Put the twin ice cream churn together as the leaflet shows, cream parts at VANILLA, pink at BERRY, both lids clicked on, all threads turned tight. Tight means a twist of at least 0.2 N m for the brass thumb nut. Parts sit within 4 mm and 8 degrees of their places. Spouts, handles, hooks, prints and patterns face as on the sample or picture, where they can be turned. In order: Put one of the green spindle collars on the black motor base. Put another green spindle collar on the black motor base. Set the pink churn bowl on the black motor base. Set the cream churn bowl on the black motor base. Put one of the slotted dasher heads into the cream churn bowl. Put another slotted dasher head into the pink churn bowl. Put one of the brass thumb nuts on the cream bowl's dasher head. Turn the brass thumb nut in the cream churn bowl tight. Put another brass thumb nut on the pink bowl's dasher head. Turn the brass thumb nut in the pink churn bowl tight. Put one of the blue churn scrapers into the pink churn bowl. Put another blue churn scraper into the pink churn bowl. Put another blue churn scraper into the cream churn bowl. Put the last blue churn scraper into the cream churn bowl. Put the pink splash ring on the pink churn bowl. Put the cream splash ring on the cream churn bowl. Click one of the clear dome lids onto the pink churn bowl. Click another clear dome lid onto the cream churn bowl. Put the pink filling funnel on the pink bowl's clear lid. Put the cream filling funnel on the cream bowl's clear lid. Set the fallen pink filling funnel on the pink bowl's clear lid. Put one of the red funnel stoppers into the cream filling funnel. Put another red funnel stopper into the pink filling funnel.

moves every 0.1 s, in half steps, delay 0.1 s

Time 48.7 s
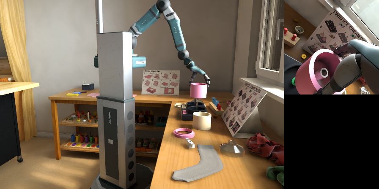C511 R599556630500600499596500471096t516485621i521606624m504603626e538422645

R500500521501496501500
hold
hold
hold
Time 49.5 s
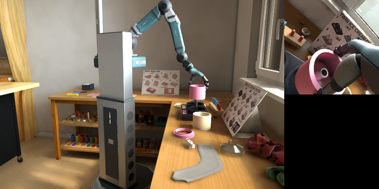C511 R599562634502600499596498474096t516485621i521606624m504603626e542426646

R499536501
R500548500
R501556499
R500556500
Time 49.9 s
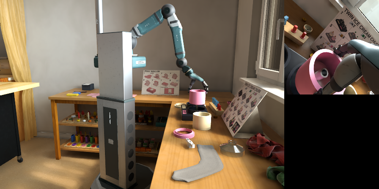C511 R600572634502600499596498474096t516485621i521606624m504603626e548435644

R499556499
R497554500t498519503m502485500
R500544500
R500528500
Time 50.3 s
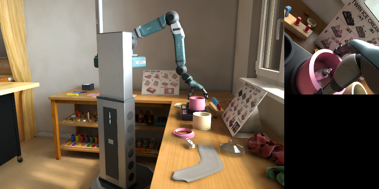C511 R600584634502600499596498474096t516485621i521606624m505603626e553445643

R497512500
hold
R500500500
hold
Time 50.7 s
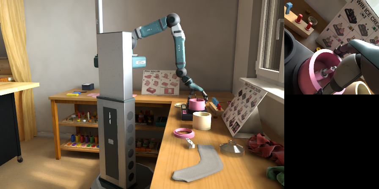C511 R599586634502600499596497474096t516485621i521606624m505603626e554447642

R500502500t498514503i499487504m501489501
Rt499505501i499496501m500496500
Rt500499499i500501499m500501500
Rt500497498i500502498m500503499
Rt502495497i500504497m500505498
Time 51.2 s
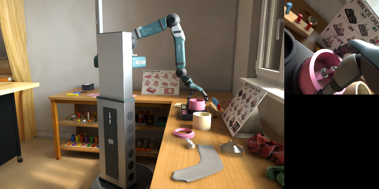C511 R599586634502600499596497474096t516483619i521607623m504605625e554447642

Rt502487493i500515490m500517490
Rt501489494i500513492m500516490
Rt498494496
Rm500504497
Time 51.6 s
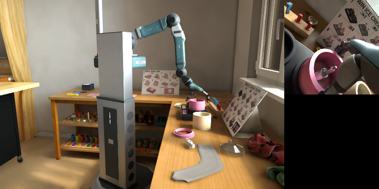C511 R599586634502600499596498474096t517471613i521621614m504621616e554447642

hold
hold
hold
R499482483500504500500
R495468463500510500500
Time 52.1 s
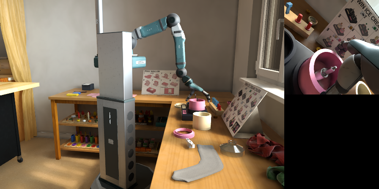C511 R599585632502600499596498473096t515472614i521621614m504622615e553446642

R492466437501514501500
R490474416501518501500
R491486403501520501500
R488500397500522500500
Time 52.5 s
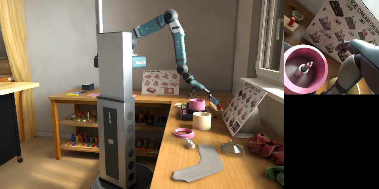C511 R598579616501600500592499461096t515472614i521621614m504622615e548442634

R488512397500520500500
R488520397500520503500
R488526400500518503500
R490528407500518500500
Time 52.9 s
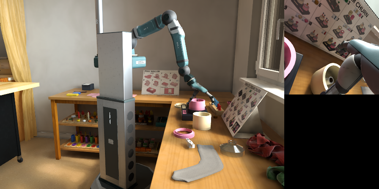C511 R596583595500600500585500447096t515472614i521621614m504622615e545447622

R490526424500514500500
R492520447500510500500
R494510471
hold
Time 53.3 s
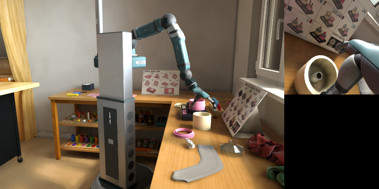C511 R595587584500600501581500441096t515472614i521621614m504622615e543453616

hold
hold
R500514500
R500530500
R500536500
